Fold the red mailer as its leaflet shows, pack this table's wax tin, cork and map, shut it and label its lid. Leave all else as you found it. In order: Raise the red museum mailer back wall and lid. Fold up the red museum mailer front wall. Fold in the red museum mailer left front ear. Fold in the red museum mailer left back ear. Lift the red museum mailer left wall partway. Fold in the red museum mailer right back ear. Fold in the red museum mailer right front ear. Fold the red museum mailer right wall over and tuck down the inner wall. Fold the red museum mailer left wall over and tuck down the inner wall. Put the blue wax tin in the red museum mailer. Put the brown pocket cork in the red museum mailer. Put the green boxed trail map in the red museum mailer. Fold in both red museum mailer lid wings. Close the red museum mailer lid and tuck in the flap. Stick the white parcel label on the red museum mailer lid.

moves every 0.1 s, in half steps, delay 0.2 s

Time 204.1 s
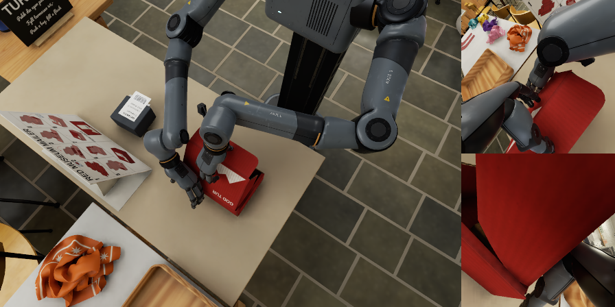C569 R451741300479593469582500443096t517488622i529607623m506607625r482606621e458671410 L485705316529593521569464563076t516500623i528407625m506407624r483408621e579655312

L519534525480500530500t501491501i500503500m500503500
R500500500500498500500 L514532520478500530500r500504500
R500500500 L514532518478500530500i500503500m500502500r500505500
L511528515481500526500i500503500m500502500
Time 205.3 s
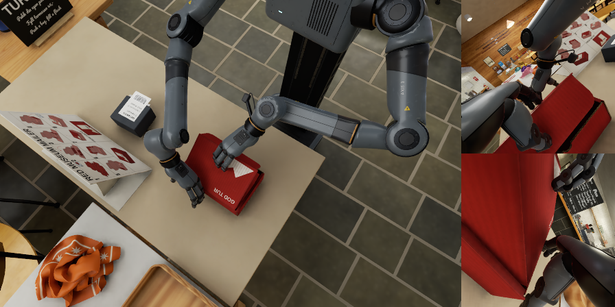C569 R452741301479593469582500443096t517488622i529606623m506607625r482606621e458671410 L490718323476596484574529561060t516490623i527414625m506415624r484417621e605670317

L498510493488508514500t501494500i500504500m500503500r500503500
L498510491488508514500t501494500r500502500
L498510491488506516500m500502500
L501518496488506518500
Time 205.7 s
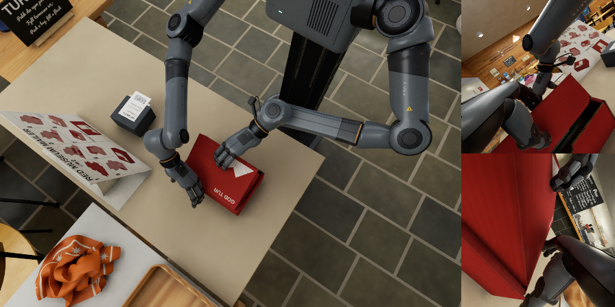C569 R452741301479593469582500443096t517488622i529606623m506607625r482606621e458671410 L490720322465591478573541554053t517487623i527417625m506418624r484420621e609673319

L504528501487508521500t500497500
Ri500499500 L507534504487506520500t500499500
L507534506490502514500t500501500i500500499e513522522
L505526503497504505500i500501500m500505500r500505500
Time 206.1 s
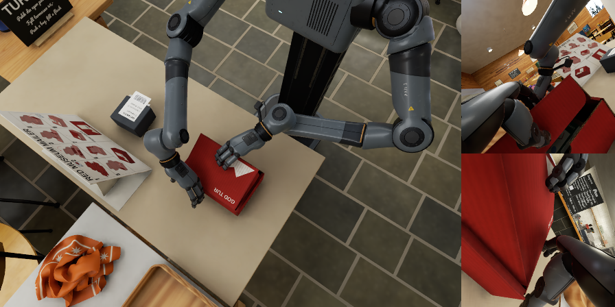C569 R452741301479593469582500443096t517488622i529606624m506607625r482606621e458671410 L490724323453584473570554547052t517486623i527417625m506419624r485421621e614678324

Ri500499500 L503518503500508492500i500501500
Ri500498500 L504512501502510484500t500498500m500499500r500502500
Ri500497501 L501510502504510484500t499492500i500503500m500500499
Ri499496502 L501510502503508486500t498490499i500504500
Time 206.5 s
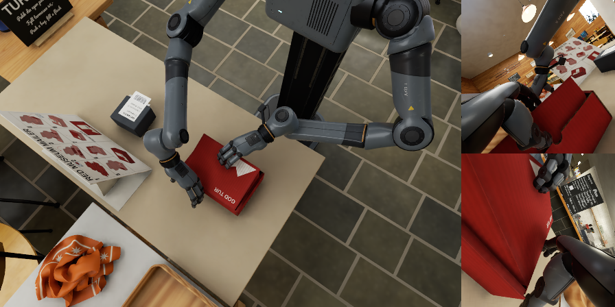C569 R452741301479593469582500443096t517488622i529603624m506607625r482606621e458671410 L491727324454585475573553543055t518490624i527417625m506419625r485425621e615677324

Ri499495502 Lm500503500
Ri500497501 Lt498494499i500505500m500504500
Ri500499500
Ri500501499
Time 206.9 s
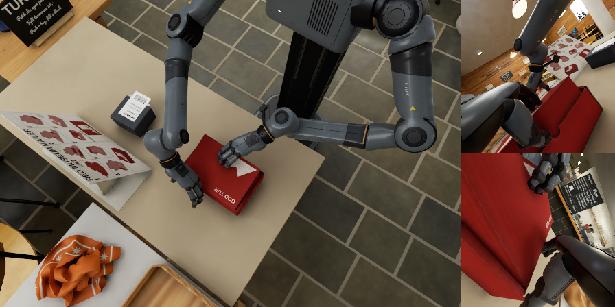C569 R452741301479593469582500443096t517488622i528599626m506607625r482606621e458671410 L492728325458588477577548542052t518486623i527416625m506418624r485424621e614675322

Ri500502499
Ri500501499
R499500498i500499501
Ri500498501
hold
